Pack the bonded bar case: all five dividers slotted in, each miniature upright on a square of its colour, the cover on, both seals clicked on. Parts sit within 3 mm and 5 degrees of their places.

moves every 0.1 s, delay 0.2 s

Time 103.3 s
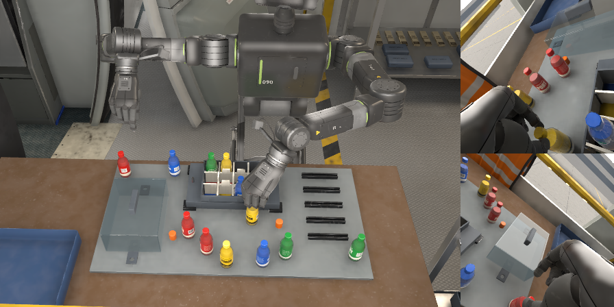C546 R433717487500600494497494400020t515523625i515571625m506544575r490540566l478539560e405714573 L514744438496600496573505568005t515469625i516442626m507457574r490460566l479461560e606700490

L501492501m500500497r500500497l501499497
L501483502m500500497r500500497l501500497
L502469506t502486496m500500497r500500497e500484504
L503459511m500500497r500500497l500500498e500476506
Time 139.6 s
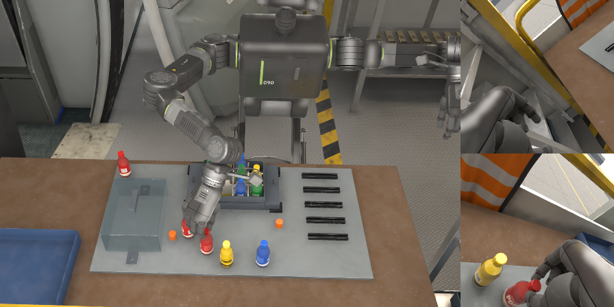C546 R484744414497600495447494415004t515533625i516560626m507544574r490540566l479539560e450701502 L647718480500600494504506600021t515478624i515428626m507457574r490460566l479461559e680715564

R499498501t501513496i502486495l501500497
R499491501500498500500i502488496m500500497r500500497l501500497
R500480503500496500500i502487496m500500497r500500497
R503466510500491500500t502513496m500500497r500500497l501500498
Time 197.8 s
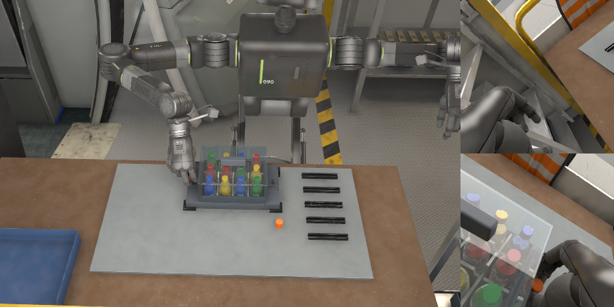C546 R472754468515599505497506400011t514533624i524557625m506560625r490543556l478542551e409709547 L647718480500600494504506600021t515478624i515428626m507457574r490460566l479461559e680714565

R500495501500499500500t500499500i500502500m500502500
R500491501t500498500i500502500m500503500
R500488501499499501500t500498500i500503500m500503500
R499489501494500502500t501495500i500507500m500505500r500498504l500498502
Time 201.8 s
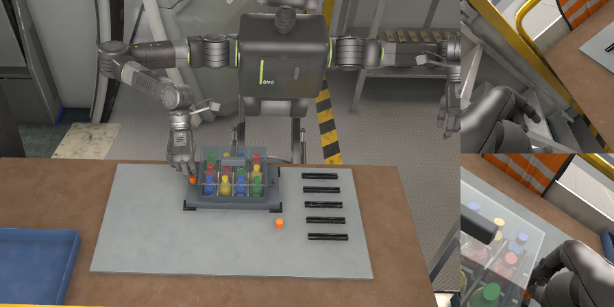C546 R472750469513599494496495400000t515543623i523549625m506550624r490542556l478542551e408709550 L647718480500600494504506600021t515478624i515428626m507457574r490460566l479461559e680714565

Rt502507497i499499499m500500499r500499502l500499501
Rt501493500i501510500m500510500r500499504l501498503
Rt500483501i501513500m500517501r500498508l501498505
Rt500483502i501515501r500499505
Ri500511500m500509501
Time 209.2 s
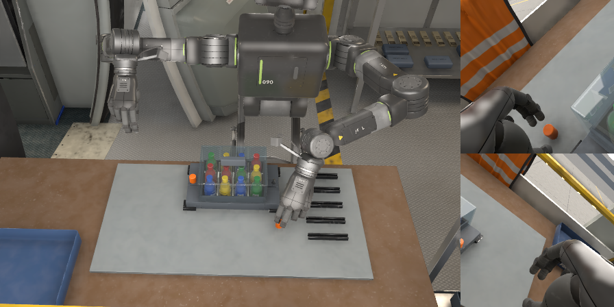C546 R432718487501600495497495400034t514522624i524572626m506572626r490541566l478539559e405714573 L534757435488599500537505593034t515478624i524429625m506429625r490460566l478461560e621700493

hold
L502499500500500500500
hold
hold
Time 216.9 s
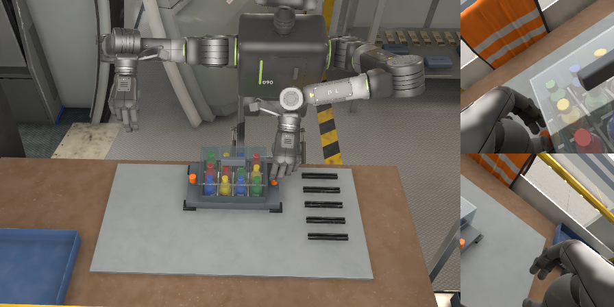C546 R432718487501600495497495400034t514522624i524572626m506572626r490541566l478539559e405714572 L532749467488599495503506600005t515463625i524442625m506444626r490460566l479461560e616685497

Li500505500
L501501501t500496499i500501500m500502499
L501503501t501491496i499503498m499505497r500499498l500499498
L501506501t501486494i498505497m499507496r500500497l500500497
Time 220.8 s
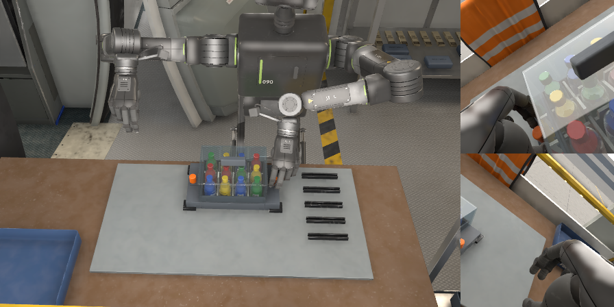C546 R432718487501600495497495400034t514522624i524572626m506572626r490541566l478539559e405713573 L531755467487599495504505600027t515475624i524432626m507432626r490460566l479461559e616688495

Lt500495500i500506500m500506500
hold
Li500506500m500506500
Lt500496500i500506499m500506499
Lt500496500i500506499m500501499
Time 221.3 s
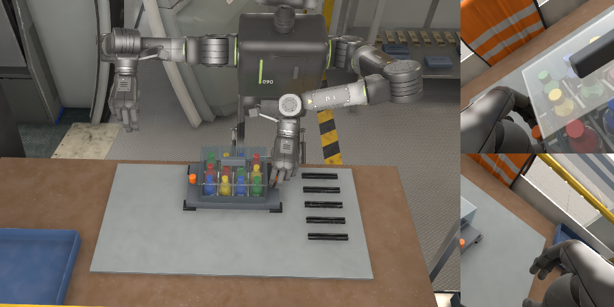C546 R432718487501600495497495400034t514522624i524572626m506572626r490541566l478539559e405713573 L531755467488599495504505600018t515470624i524438626m507437626r490460566l479461559e616688495

Lt500496500i500506500
Lt500497499i500501500m499503499
Lr500500498l500500499
L501498501m500504499r500500497l500500498
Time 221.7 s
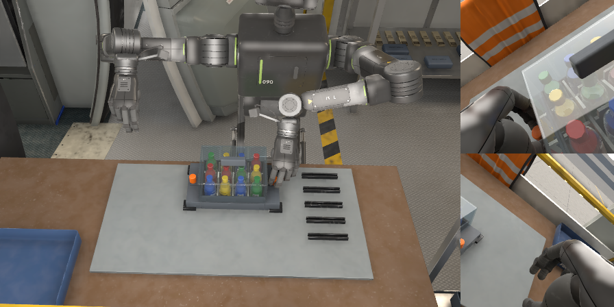C546 R432718487501600495497495400034t514522624i524572626m506572626r490541566l478539559e405713573 L531755467487599495504505600014t515468625i524442626m507438625r490460566l479461559e616688495

L501496501i499501499l500500497
L501494501r500499498
L501493501
L501493501
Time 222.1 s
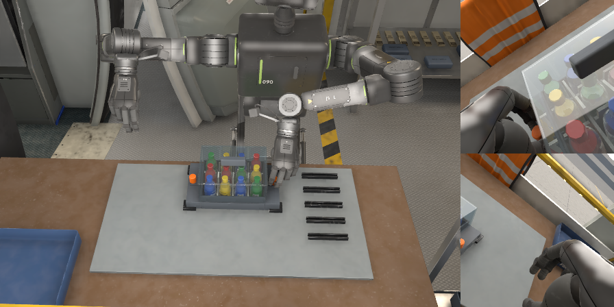C546 R432718487501600495497495400034t514522624i524572626m506572626r490541566l478539559e405713573 L531755467488599495504505600014t515468624i524441626m507439626r490460563l479460557e616688495

hold
hold
hold
Lr500500499
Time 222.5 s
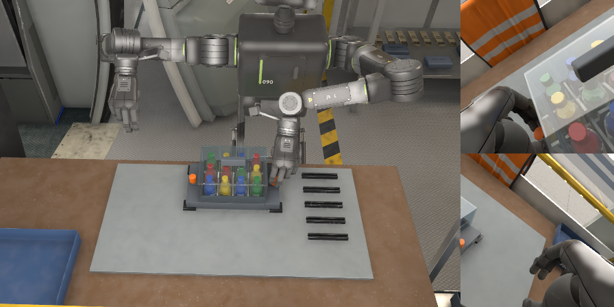C546 R432718487501600495497495400034t514522624i524572626m506572626r490541566l478539559e405713573 L531753467488599495503505600014t515468624i523441625m507438626r490459562l479460556e616687496

Lt500498500m500503499
L501499501500501500500t500499500i500501500m500501500
Lt500501500i500499500m500499500r500500501
L501498501i500498500m500499500
L501498501500499500500t500502500i500497500m500498500
L501497501t500503500i500497500m500497500
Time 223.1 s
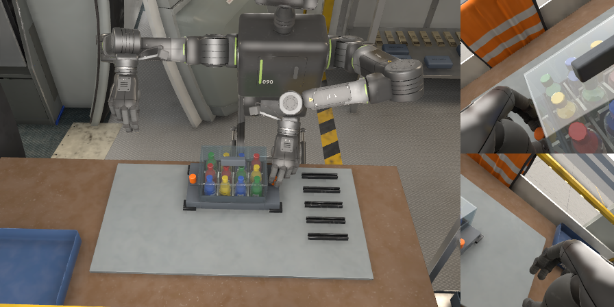C546 R432718487501600495497495400034t514522624i524572626m506572626r490541566l478539559e405713573 L531753467488599495504505600016t515469624i523440625m507437626r490459562l479461556e616687496

L501496501t500506500i500493500m500494499l500500501
L501490501t500507500i500491500m500492499r500500502l500500502
L503483501
L511472504m500497500r500500502l500500502e511484510
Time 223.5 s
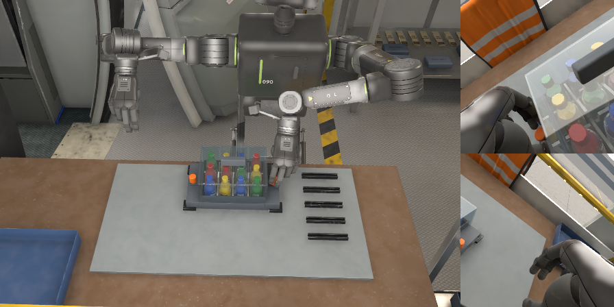C546 R432718487501600495497495400034t514522624i524572626m506572626r490541566l478539559e405713573 L531752467488599495504505600028t515475624i523433625m507431625r490459563l479461557e616686496

L520465507e521481515
L531461510r500501501l500500501e533480521
L538465512
L543467513
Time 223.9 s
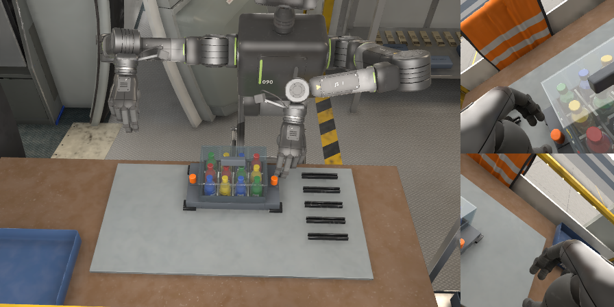C546 R432718487501600495497495400034t514522624i524572626m506572626r490541566l478539559e405714573 L538740469488599495503505600034t515478624i524429625m507428625r490459565l478461559e624680501

L545470514
L545474514
L542478513e538500529
L533483510
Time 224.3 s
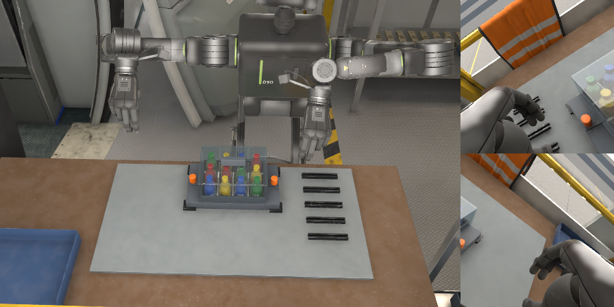C546 R432718487501600495497495400034t514522624i524572626m506572626r490541566l478539559e405714573 L555728474487599495503506600034t515478624i524429625m507428625r490460566l478461559e641678512

L521488507
L511494503
hold
hold
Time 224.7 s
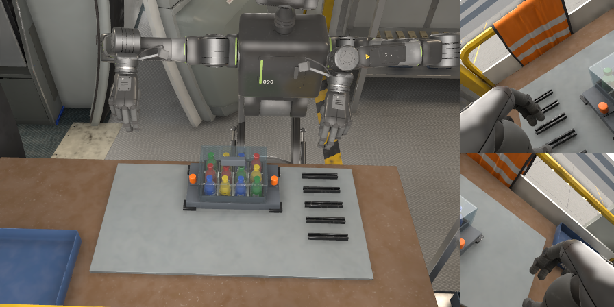C546 R432718487501600495497495400034t514522624i524572626m506572626r490541566l478539559e405714573 L564723477487599495504505600034t515478624i524429625m507428625r490460566l478461559e650679519

hold
hold
hold
hold
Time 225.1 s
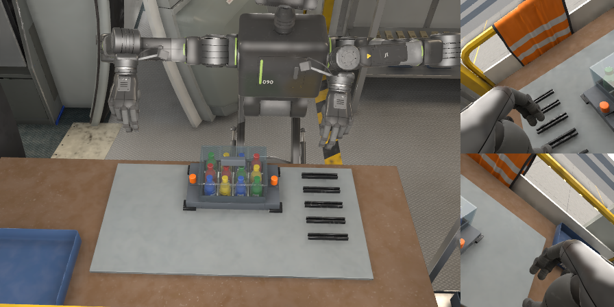C546 R432718487501600495497495400034t514522624i524572626m506572626r490541566l478539559e405714573 L564723477488599495504505600034t515478624i524429625m507428625r490460566l478461559e650679519

L501500500
hold
hold
hold
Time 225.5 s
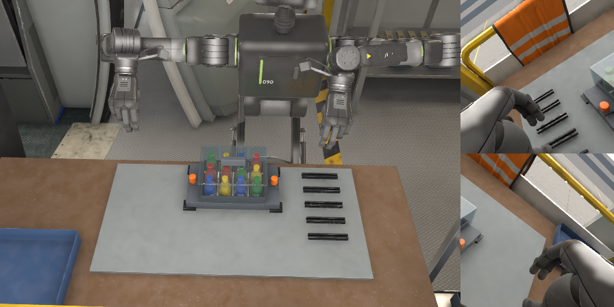C546 R432718487501600495497495400034t514522624i524572626m506572626r490541566l478539559e405714573 L564723477488599495503505600034t515478624i524429625m507428625r490460566l478461559e650679519

hold
hold
hold
hold
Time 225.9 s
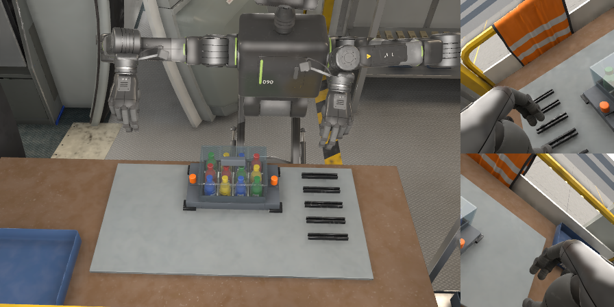C546 R432718487501600495497495400034t514522624i524572626m506572626r490541566l478539559e405714573 L564723477488599495503505600034t515478624i524429625m507428625r490460566l478461559e650679519

done
